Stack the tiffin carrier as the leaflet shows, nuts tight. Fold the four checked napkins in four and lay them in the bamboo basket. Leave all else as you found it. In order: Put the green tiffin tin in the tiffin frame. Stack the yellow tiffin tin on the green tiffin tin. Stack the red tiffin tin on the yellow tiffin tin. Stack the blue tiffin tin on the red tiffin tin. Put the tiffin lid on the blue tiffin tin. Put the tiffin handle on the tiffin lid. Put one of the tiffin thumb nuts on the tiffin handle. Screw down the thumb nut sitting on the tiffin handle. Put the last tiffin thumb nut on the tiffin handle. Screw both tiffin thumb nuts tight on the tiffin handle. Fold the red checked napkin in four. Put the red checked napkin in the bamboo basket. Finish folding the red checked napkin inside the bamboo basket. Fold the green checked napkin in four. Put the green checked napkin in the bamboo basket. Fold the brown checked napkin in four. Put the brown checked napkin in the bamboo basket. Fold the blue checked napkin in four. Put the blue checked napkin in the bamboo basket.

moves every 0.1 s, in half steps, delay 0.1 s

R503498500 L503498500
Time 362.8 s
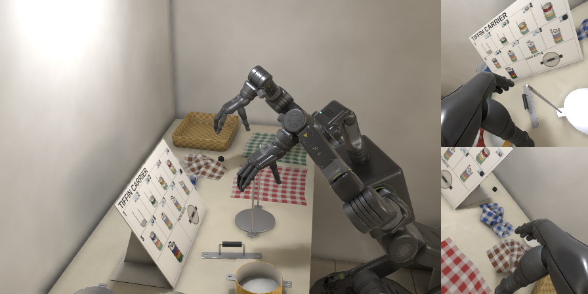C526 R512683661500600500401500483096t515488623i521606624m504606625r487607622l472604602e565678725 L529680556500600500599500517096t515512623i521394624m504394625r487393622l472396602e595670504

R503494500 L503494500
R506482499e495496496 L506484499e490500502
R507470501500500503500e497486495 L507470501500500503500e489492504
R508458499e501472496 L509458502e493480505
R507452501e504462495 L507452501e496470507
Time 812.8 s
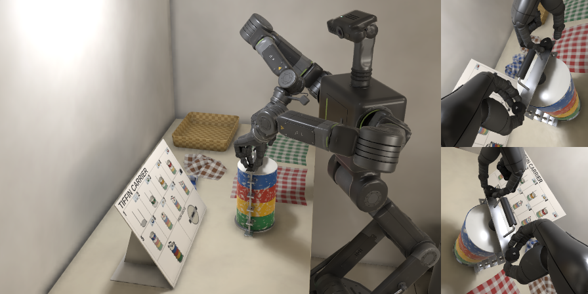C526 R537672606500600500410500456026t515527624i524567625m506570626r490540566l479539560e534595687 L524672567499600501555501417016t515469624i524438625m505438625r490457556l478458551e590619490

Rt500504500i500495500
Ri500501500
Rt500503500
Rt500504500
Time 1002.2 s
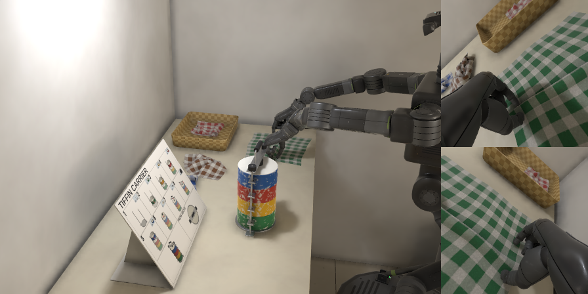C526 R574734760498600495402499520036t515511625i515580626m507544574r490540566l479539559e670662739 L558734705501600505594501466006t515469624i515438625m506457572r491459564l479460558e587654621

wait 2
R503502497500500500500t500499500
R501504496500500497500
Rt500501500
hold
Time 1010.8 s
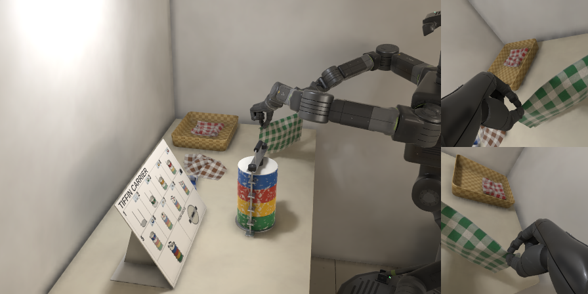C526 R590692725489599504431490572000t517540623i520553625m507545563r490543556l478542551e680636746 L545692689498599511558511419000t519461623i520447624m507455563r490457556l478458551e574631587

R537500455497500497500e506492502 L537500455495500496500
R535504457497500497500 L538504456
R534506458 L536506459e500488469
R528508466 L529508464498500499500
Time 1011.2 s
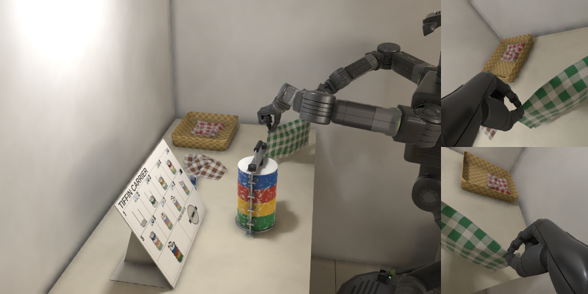C526 R597693717491600502431492572000t517540623i520553625m507545563r490543556l478542551e681636746 L552693680499600510558508419000t519461623i520447624m507455563r490457556l478458551e573629579

R520506475498500499500 L520504475
R511502486 L511502486
hold
L501500498498500499500
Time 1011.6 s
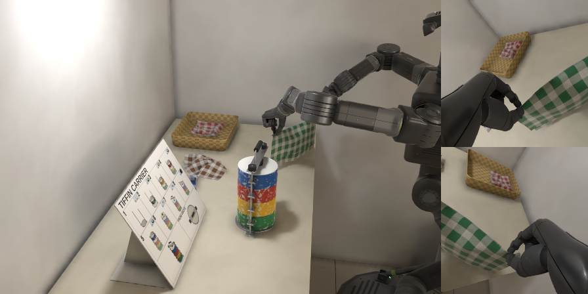C526 R599694714491600501431493572000t517540623i520553625m507545563r490543556l478542551e681636746 L555694677500600509558507419000t519461623i520447624m507455563r490457556l478458551e573628576

hold
L503496500
hold
hold
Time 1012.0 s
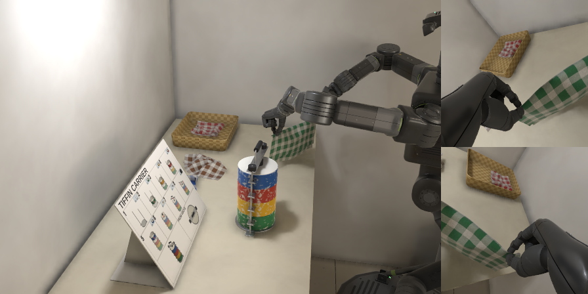C526 R599694714491600501431493572000t517540623i520553625m507545563r490543556l478542551e681636746 L555694677500600508558507419000t519461623i520447624m507455563r490457556l478458551e573628576

L501498498
hold
hold
hold
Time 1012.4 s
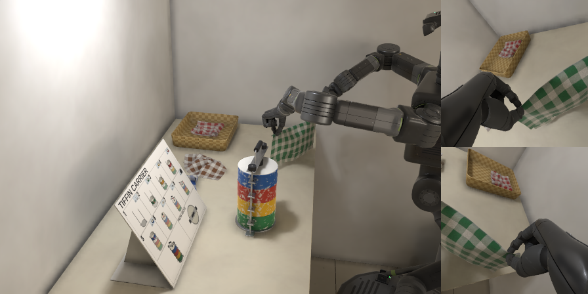C526 R599694714491600501431493572000t517540623i520553625m507545563r490543556l478542551e681636746 L555694677500600508558507419000t519461623i520447624m507455563r490457556l478458551e573628576

hold
hold
hold
hold
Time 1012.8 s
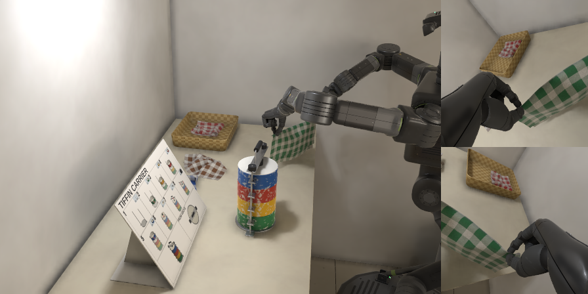C526 R599694714491600501431493572000t517540623i520553625m507545563r490543556l478542551e681636746 L555694677500600508558507419000t519461623i520447624m507455563r490457556l478458551e573628576

hold
R499502502 L499502502
R495506506 L495506506
R490512512 L490512512
R487516515498500499500 L487514515
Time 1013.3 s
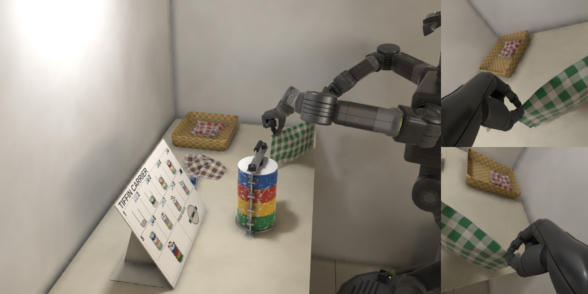C526 R599695715491600501431493572000t517540623i520553625m507545563r490543556l478542551e681637746 L554695678500600508558507419000t519461623i520447624m507455563r490457556l478458551e573629578

R486516517 L488516518498500499500
R486514517 L488516518
R486512517500500500500 L486514517
R488512518 L486512517
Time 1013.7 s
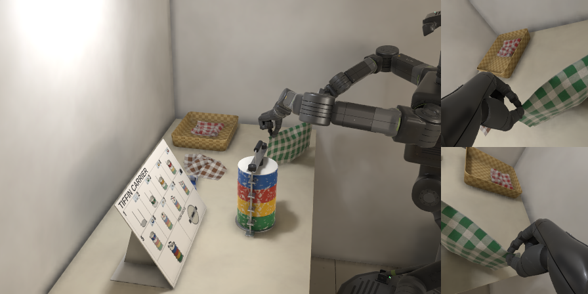C526 R596699718492600500431494572000t517540623i520553625m507545563r490543556l478542551e680639746 L551699682501600507558505419000t519461623i520447624m507455563r490457556l478458551e573632582

R485512519 L486510517
R485512519500500500500 L485510519
R485510519 L484510520
R485508519e494500498 L485510519
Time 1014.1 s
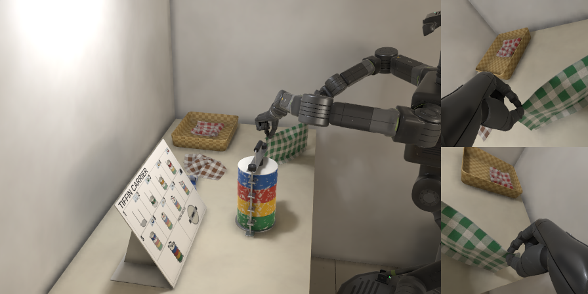C526 R592701722493600500431495572000t517540623i520553625m507545563r490543556l478542551e679641746 L548701685501600507558505419000t519461623i520447624m507455563r490457556l478458551e573634587

R487506515 L487506515
R491502511 L490502510
R496500505
hold
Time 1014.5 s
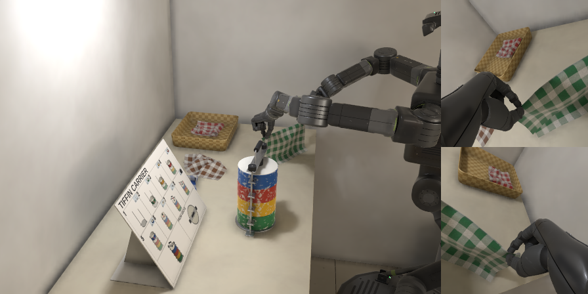C526 R590703725493600500431495572000t517540623i520553625m507545563r490543556l478542551e679641746 L545703688501600507558505419000t519461623i520447624m507455563r490457556l478458551e574636590

hold
L501498498
hold
hold
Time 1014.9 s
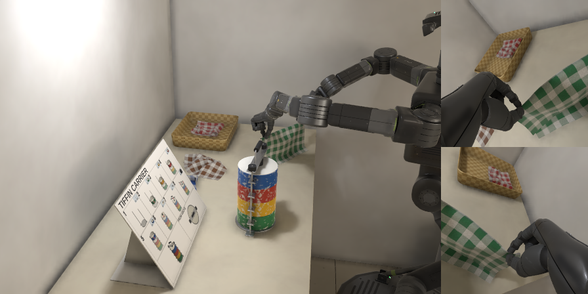C526 R590703725493600500431495572000t517540623i520553625m507545563r490543556l478542551e679641746 L545703689501600508558506419000t519461623i520447624m507455563r490457556l478458551e574636590

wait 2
R504496495 L505498494
R508498491 L508498491e500494497
R510498488 L510498488e499492494
R513500485 L511498486e499492492
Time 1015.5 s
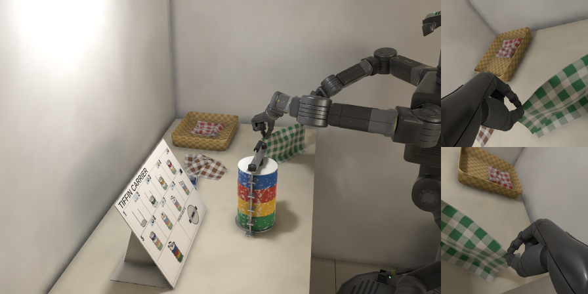C526 R590703724492600500431495572000t517540623i520553624m507545563r490543556l478542551e679641746 L546703688501600507558506419000t519461623i520447624m507455563r490457556l478458551e574635589

R513502485 L513502485
R511502486 L513500485
R510502488 L511502486498500499500
R510504488498500499500 L510504488
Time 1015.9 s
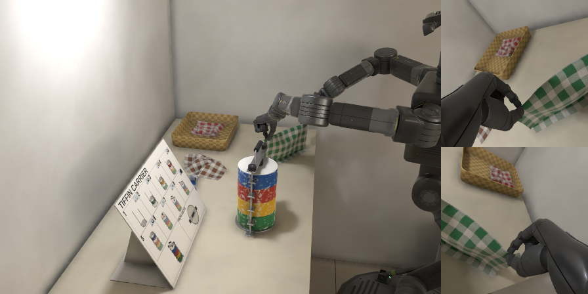C526 R593704722492600500431495572000t517540623i520553624m507545563r490543556l478542551e679641746 L548703685501600508558506419000t519461623i520447624m507455563r490457556l478458551e573634586

R509508489 L509510489
R509510492498500499500 L508512491498502499500
R508510494498500499500 L506510492
R505508494 L505506494498500499500
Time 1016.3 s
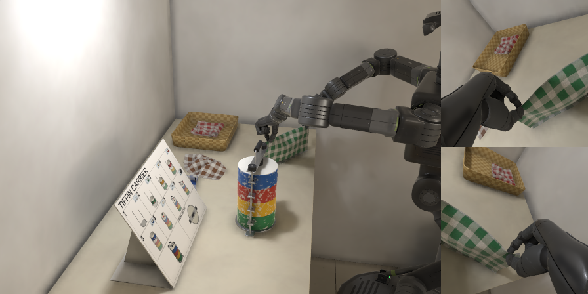C526 R594706720493600499431496572000t517540623i520553624m507545563r490543556l478542551e679642746 L550706683502600506558504419000t519461623i520447624m507455563r490457556l478458551e573635585

hold
L503500497
hold
hold
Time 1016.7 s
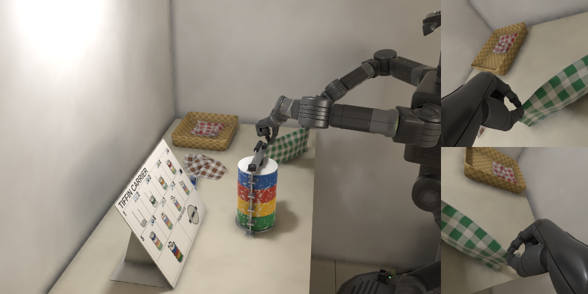C526 R594707720494600499431496572000t517540623i520553624m507545563r490543556l478542551e679643746 L550707683502600506558503419000t519461623i520447624m507455563r490457556l478458551e573635585

L501498498
hold
hold
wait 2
R497500503 L497500503
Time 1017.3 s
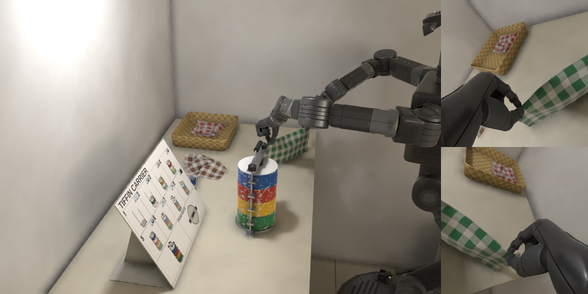C526 R594707720494600499431496572000t517540623i520553624m507545563r490543556l478542551e679643746 L550707683502600506558503419000t519461623i520447624m507455563r490457556l478458551e573635585

R492500509 L492500509
R486504517 L486504517
R484506520 L484506523
R482510522 L484510523
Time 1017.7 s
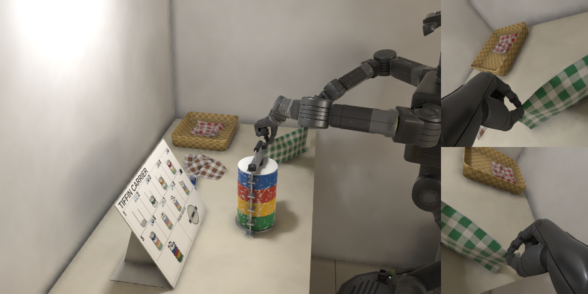C526 R592707722494600499431497572000t517540623i520553624m507545563r490543556l478542551e679643746 L548707685502600506558503419000t519461623i520447624m507455563r490457556l478458551e573637589

R482510522500500500500 L482508522
R484512520 L484512520
R484514520500500500500e493502496 L484514520500500500500
R484516520498500499500 L485516519
